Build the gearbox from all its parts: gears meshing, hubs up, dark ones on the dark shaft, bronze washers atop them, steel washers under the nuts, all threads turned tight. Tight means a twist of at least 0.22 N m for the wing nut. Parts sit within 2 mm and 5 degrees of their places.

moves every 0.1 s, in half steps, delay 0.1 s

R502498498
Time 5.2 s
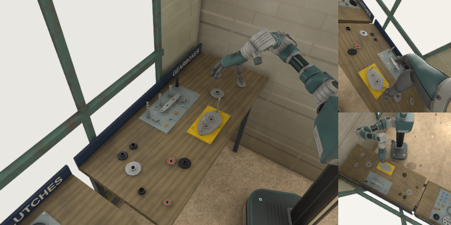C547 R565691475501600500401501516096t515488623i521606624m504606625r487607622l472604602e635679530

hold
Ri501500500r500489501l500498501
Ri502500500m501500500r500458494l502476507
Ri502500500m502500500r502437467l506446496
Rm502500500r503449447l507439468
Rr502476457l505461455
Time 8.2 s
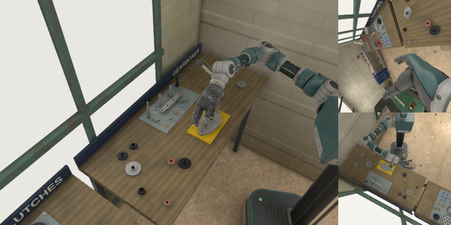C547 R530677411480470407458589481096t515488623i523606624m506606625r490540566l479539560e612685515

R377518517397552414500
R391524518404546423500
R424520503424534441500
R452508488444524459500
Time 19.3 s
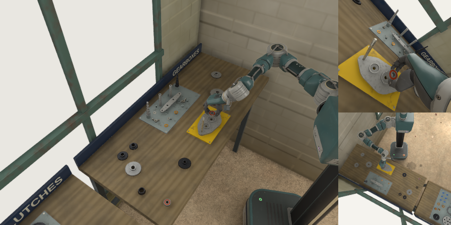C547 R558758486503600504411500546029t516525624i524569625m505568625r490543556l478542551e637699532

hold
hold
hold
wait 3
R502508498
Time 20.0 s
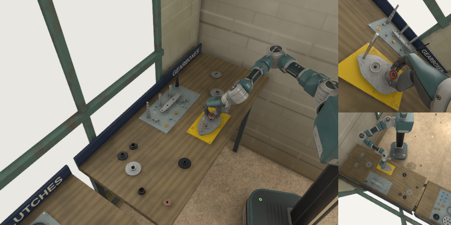C547 R559762486503600504413501549029t516525624i524569625m505568625r490543556l478542551e637700532

R502516498
R504520498
R502516498
R502512498
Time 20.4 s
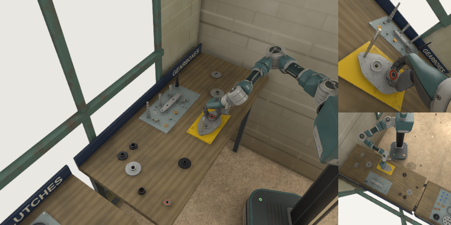C547 R559765486503600504413501549029t516525624i524569625m505568625r490543556l478542551e636701531

R502510498
hold
hold
hold
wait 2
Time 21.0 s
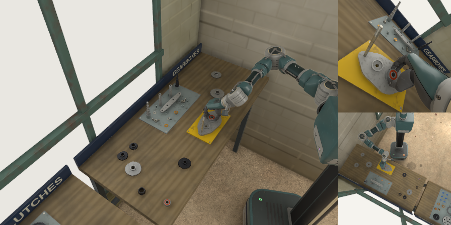C547 R559766486503600504413500549029t516524624i524569625m505568625r490543556l478542551e636702531

R504502498
R506502497
R506504497
hold
R504506498
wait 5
Rt501519495i498491498m500491497
Rt500501500i500499500m500499500
Rt500499500i500501500m500501500
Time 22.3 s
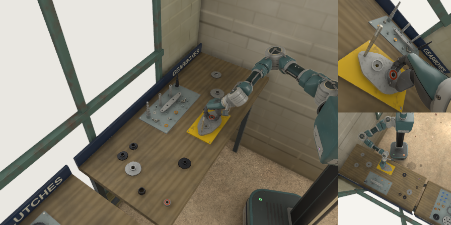C547 R559766486502600504413500549029t515524624i524568625m505568625r490543556l478542551e637702531

Rt500499500i500502500m500502500
Rt500499500i500502500m500502500
Rt500498499i500503500m500503500
Rt500495500i500506501m500506501r500500503l501498502
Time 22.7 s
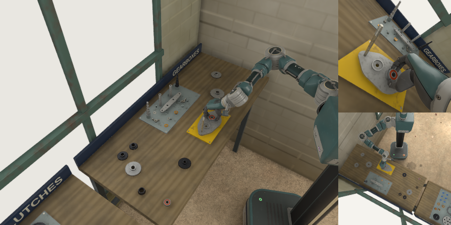C547 R559767486503600504413500549034t515521624i524571625m505570624r490543556l478542551e636702531

Rt500497500i499506500m501507501r500499504l501498503
R502502498i499506500m501508501r500497505l501498506
Ri499500500m501508502r500498505
R502498498498500500500t500501500i500498500r500500504l500499503
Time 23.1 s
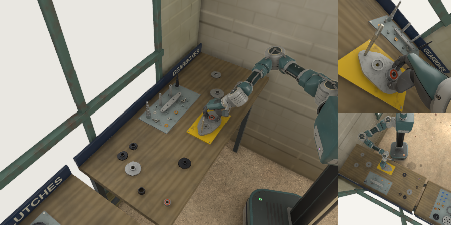C547 R559767486503600504413500549043t515518624i524578625m506575624r490541561l479539556e636702531

R502486498496498502500i500497500m500499501r500501503l500500502
R504476498495500505500m500496500r500500502l500500502
R504476500495500505500r500500502
R504484500494500503500
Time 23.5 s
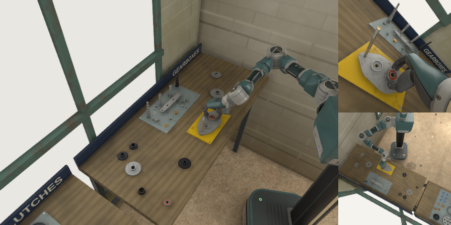C547 R559765486501600502413500548042t515519624i523575625m506577626r490541564l478539558e638701532

Rr500499501
R500496498
hold
hold
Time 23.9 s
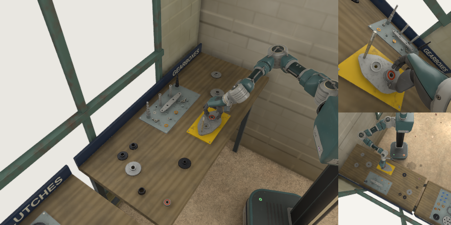C547 R559763486500600500413500548041t515519624i523575625m506575626r490540566l478539559e640701533

Rt500502500i500498500m500496499
Rt500508500i500492500m500491499
Rt500512500i500488500m500487500
Rt500511500i500488500m500488500
Rt500502500i500498500m500499500
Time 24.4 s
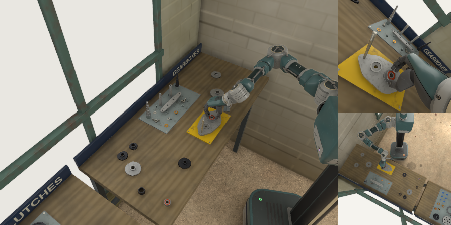C547 R559763486500600500413500548027t515525624i524568625m506567625r490540566l478539559e640701533

Rt501512496i499494498m500494497r500501499l500500499
Rt500501500i500497500m500497500r500501500l500500501
Rt500502501
Rt499499502i501499501r500500501
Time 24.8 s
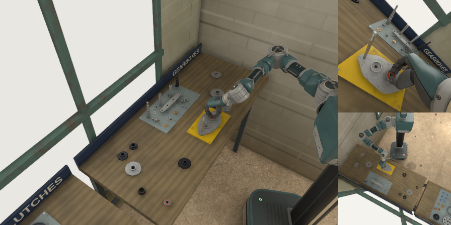C547 R559763486500600500413500548011t515535623i523561625m506561624r490540565l478539559e640701533

Rt501508498i499496499m500496499r500499500l501500499
R502500498t503524490i498487495m499489494r500500497l501500497
R502506498t500499500i500501500m500501500r499500500l501500500
R502512498i501504502r500500501l500500501
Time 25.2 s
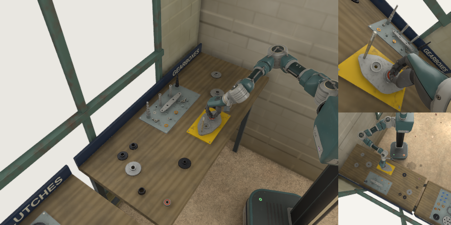C547 R559763486500600500413500549004t516538623i523557625m506557624r490540566l479539559e640701533

R502518498
R502520498i501503501e498502498
R504524498i501503501e498502498
R504526498t500497502i501504501
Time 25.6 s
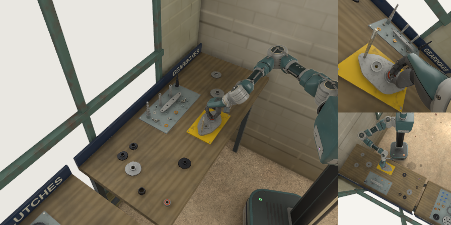C547 R559764486499600500413500549006t515537623i523556625m506559625r490540566l479539560e639701533

R504528498t500496502
Ri501504501m500501501
Rt501494502
Ri501504501
Rt501493502
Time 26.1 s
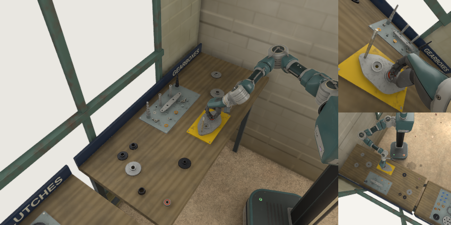C547 R559764486499600499413499548006t514538624i524558625m506559625r490540566l479539560e639701533

R504522500i500504501
R504512500t502492502
R504502500t502491502
R504492500
R504490498t501492502
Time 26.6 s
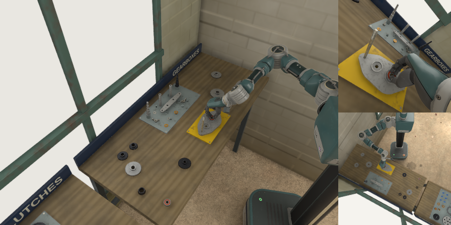C547 R559764486500600499413500548008t515536624i524560625m506559625r490540566l479539560e639701533

Rt500498501i500499500
Rt499504499i500497499
R502496498t499506498
hold
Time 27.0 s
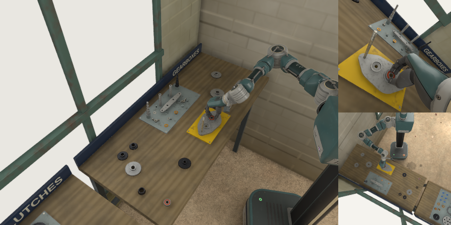C547 R559763486500600500413500548015t516530626i524561626m506559626r490540566l479539560e639700533

R502498498
hold
R502492498
R502480498
R502458498
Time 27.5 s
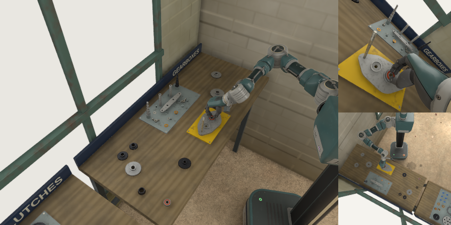C547 R559763486500600500413500549010t515535624i524559625m506559626r490540566l479539560e640700533

R502434498
R500414498
R500406498e502464504
R501410496e502466502
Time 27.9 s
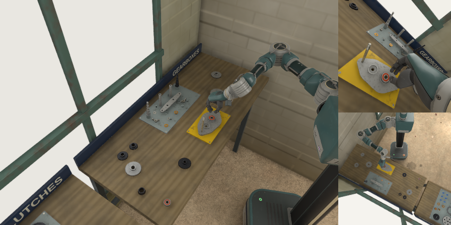C547 R559751486500600500413500549010t515535624i524559625m506559626r490540566l479539560e640697533

R502420498e502468500
R502440498
R502460498
R501478496
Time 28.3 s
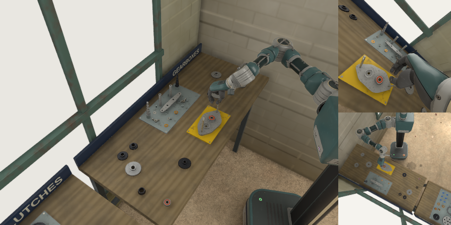C547 R559735486500600500413500549010t515535624i524559625m506559626r490540566l479539560e640690533

hold
hold
hold
B501502497
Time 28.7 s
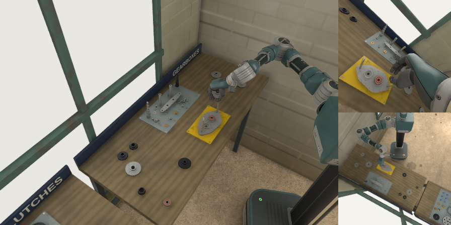C547 R559733486500600500413500549010t515535624i524559625m506559626r490540566l479539560e640690533

R502498498 B505507489
B511514477
B517522464
B523529453
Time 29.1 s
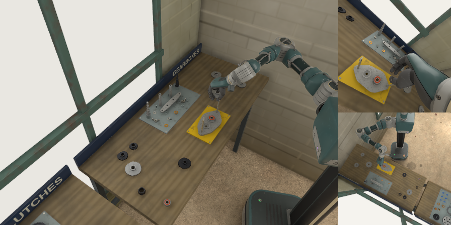C547 R559732488500600500415500552010t515535624i524559625m506559626r490540566l479539560e641690532

B529536442
B534541433
B537545425
B540547420
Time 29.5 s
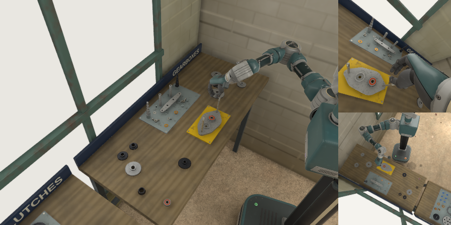C547 R559732494500600500423500563010t515535624i524559625m506559626r490540566l479539560e647690525

B542549417
B543550415
B543550416
B542549417
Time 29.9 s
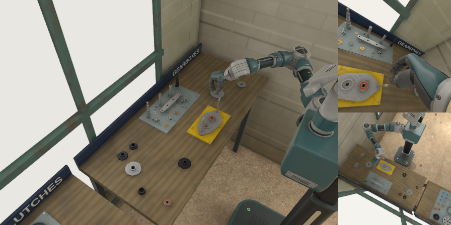C547 R561733504500600500441500581010t515535624i524559625m506559626r490540566l479539560e654690514

B539546422
B535542428
B531538436
B527533445
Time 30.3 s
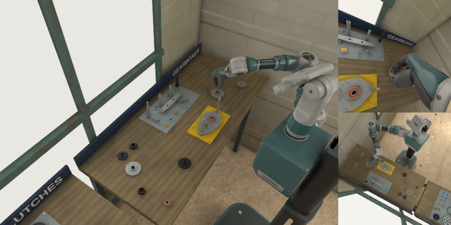C547 R565733512500600500460500592010t515535624i524559625m506559626r490540566l479539560e658690502

B521527456
B515519469
B509512481
hold
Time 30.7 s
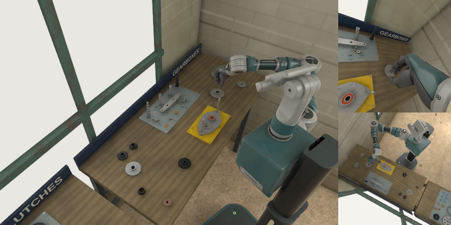C547 R568733516500600500471500596010t515535624i524559625m506559626r490540566l479539560e659690494

hold
hold
hold
hold
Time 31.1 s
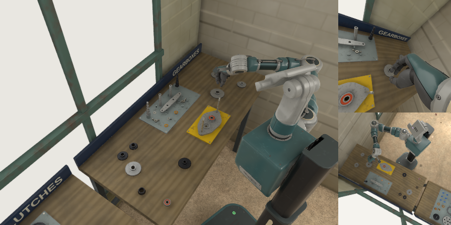C547 R569733516500600500471500596010t515535624i524559625m506559626r490540566l479539560e659690493

hold
hold
hold
hold
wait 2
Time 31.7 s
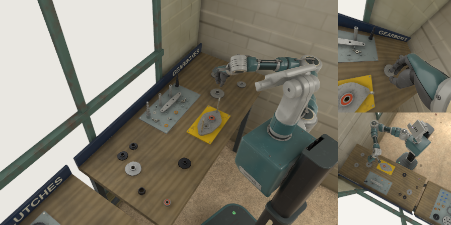C547 R568733516500600500471500596010t515535624i524559625m506559626r490540566l479539560e659690493

R494494483500496500500t500493500i500506500m500506499
R485490464500488500500t500488500i500512500m500512499
R470490433500480500500t500484500i500516500m500516500
R459496410500472500500
R451504395500468500500
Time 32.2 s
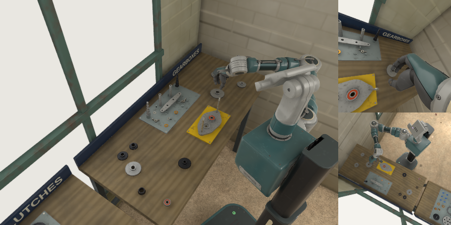C547 R566732512500600500467500594026t515527624i524567625m506568625r490540566l479539560e657689494

R450508391500468500500e458496515
R450510391500468500500e450494516
R450510391500466500500e441494515
R450514391500466500500
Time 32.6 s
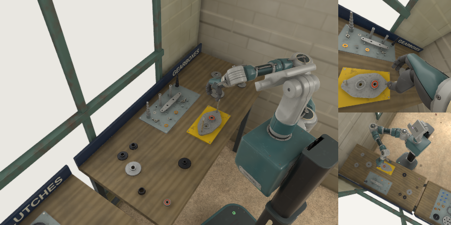C547 R556733489500600500445500584044t515518624i524576625m506576625r490540566l479539560e648688497

R448514392500466500500
R448514394498466500500
R450514393498466500500
R452516393500468500500e405504500
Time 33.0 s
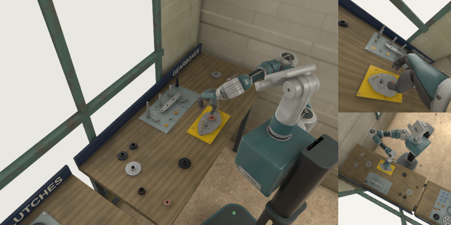C547 R546735468500600500427500568044t515517624i524576625m506576625r490540566l479539560e632689500

R452518391500468500500e401500494
R450518391500468500500
R450520393500466500500
R450520393498466500500
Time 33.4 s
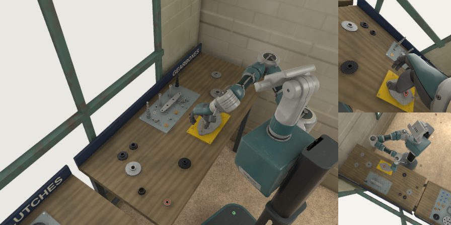C547 R536739448501600500413500550044t515517624i524576625m506576625r490540566l479539560e611689499

R450520393498466500500
R450522393500468500500e403514464
R450522393500468502500e406512457
R452524393500466502500e411512453
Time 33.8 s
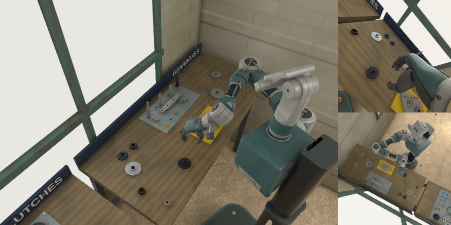C547 R526743427501600500404501529044t515517624i524576625m506576625r490540566l479539560e590693493

R453526395500466500500
R453526395500466500500
R451526395498468500500e430554438
R453528395498468500500e440578437
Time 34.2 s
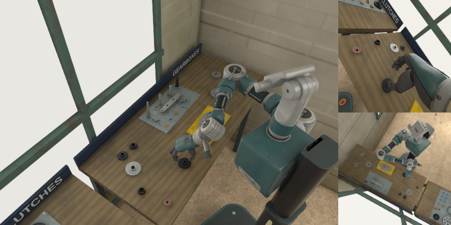C547 R516748406501600500400501506044t515517624i524576625m506576625r490540566l479539560e573696482

R453532397498468500500e447588430
R453536397500466502500e454586425
R455540401500468502500e462582422
R463544412500470502500e477584426
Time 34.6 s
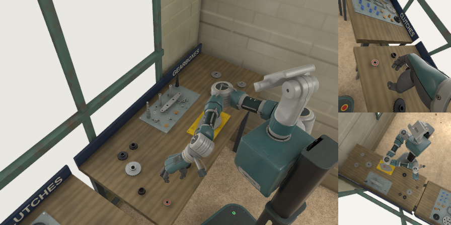C547 R507754385501600500401501483044t515517624i524576625m506576625r490540566l479539560e561711468

R469546429500474500500e490582437
R481542458498482500500e503568457
R492532481498490502500e509546479
R500518496e509524495
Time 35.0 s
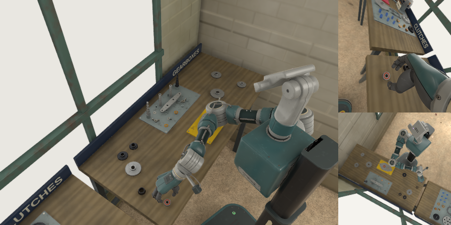C547 R500763371501600500406501466044t515517624i524576625m506576625r490540566l479539560e557726455

hold
hold
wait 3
R504500500
R504500501
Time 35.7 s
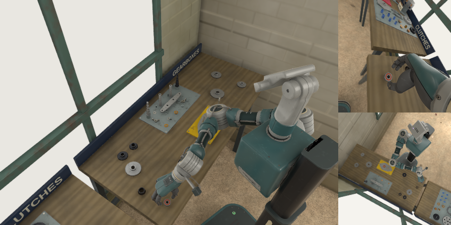C547 R499765370500600500407500464044t515517624i524576625m506576625r490540566l479539560e559729454

R504500501
hold
hold
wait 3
R504514498e509522493
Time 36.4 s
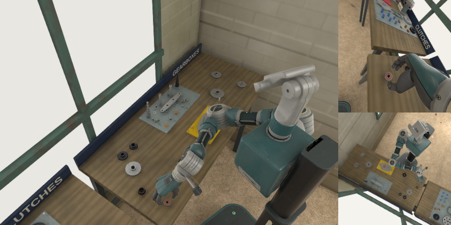C547 R500765371500600499407500464044t515517624i524576625m506576625r490540566l479539560e559729454

R503528496e518544486
R503536496e520550483
R504530500e517538488
R502518500e511520495
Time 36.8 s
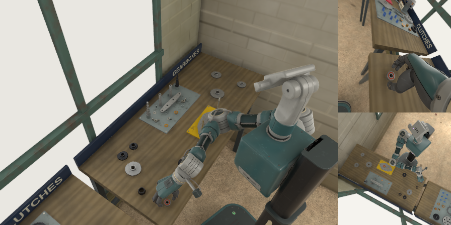C547 R500769370500600499407500464044t515517624i524576625m506576625r490540566l479539560e561736452

R502506500e506508497
R502500498500500500500
hold
hold
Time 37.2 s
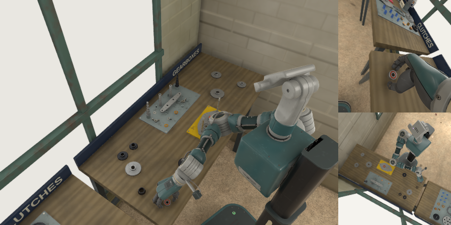C547 R500772370500600499407500464044t515517624i524576625m506577625r490540566l479539560e563739451

Rt500505500i500496500m500495500
hold
Ri500496500m500495500
Rt500504500i500496500m500495500
Ri500496500m500495500
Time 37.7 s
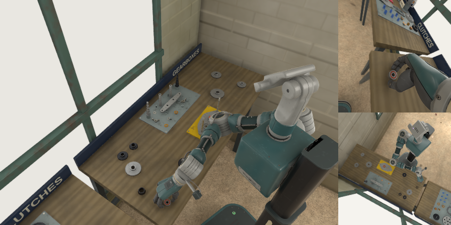C547 R500772370500600499407500464035t515522624i524572625m506572625r490540566l479539560e563739451

Rt500503500i500496500m500495500
Rt500503500i500496500m500495500
Rt500503500i500496500m500495500
Rt500499500i500496500m500500499
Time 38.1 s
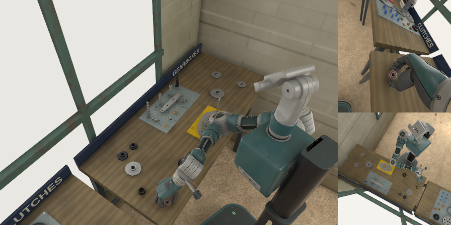C547 R500772370500600499407500464027t515525624i524567625m506566626r490540566l479539560e563739451

Ri500496500
Rt500508498i499498499m500495498
Rt502522494i499493498m499489497r500500497l500500498
Rt502524493i498492497m499489496l501500497
